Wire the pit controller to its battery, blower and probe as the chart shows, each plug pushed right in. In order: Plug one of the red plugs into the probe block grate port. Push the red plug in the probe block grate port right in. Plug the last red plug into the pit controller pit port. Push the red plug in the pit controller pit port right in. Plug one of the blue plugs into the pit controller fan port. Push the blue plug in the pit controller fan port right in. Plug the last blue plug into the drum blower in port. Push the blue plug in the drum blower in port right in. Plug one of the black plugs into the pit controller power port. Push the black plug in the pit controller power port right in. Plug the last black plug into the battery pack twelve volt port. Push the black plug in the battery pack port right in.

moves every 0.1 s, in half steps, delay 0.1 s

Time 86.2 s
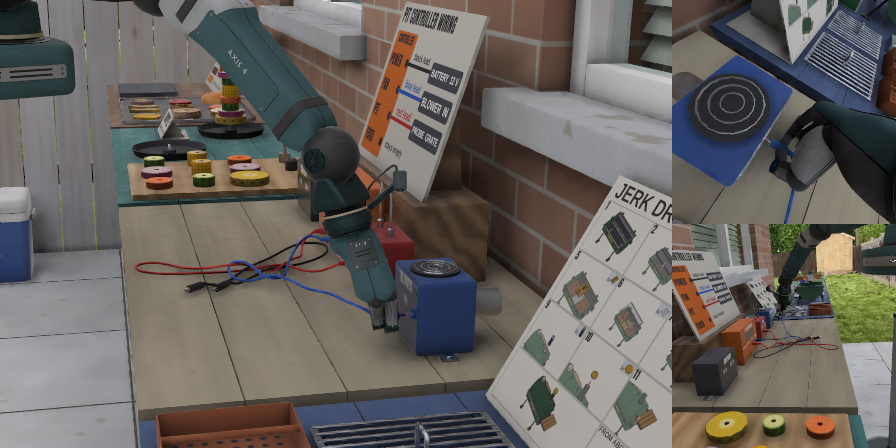C515 R520622568516588545524540412000t519535606i519555608m506545563e441513608

R505498505
R509498503
R511498502
R511498502
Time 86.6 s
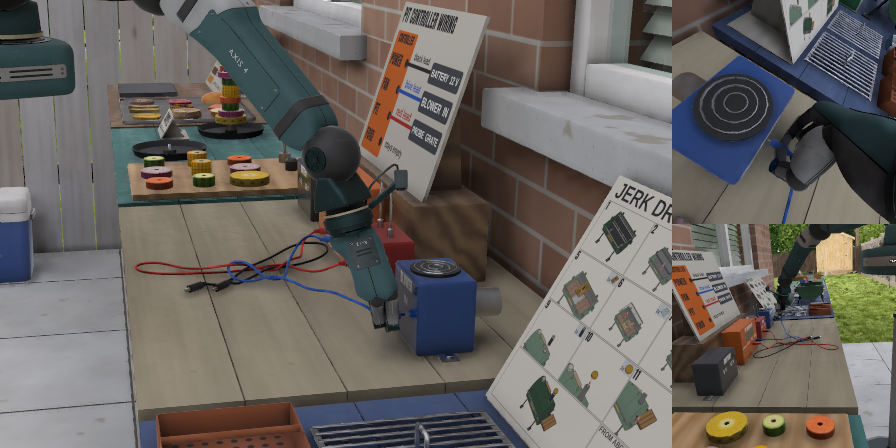C515 R520622569516588545524540412000t519535606i519555608m506545563e442513609

R510498500500500500500
R508498501
R506496501500500500500
hold
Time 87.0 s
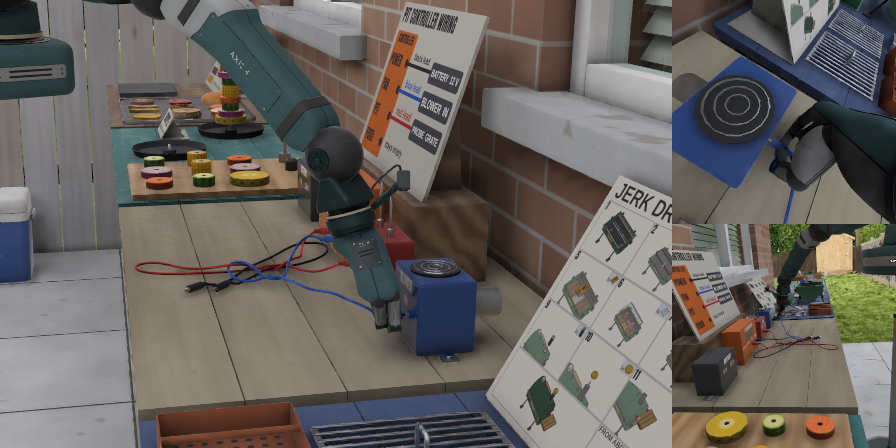C515 R521623569516588545524541412000t519535606i519555608m506545563e442515609

hold
R502500500t503515492i503486490
R500500500t501505498i501495497
Rt500499500i500501500
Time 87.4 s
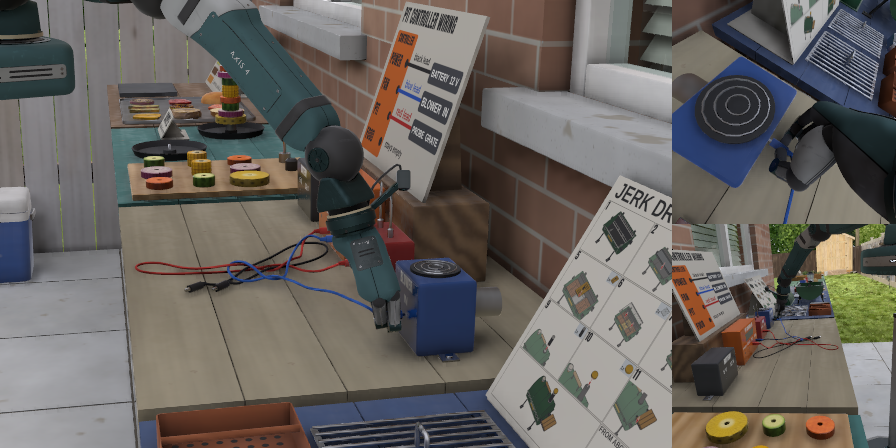C515 R521622569516588545524541412000t519535606i519555608m506545563e442514609

R498500500t500497500i500503500
R494500501t500495500i499504500
R488502500500502500500i500503500
R486502498t500499500
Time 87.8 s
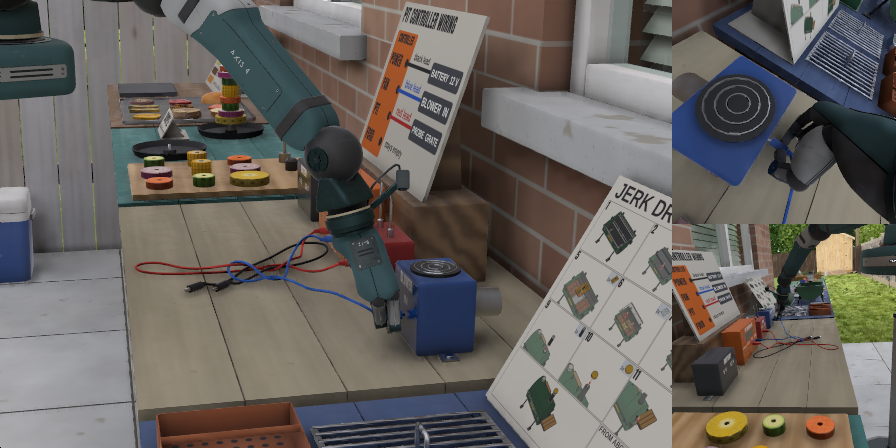C515 R521622569515588545524541412005t519532606i519558608m506545563e442513609

R486500498t500502500
R491500497i500502500m500500501
R496500499t499501500i499502499m500499505
Rm500498507
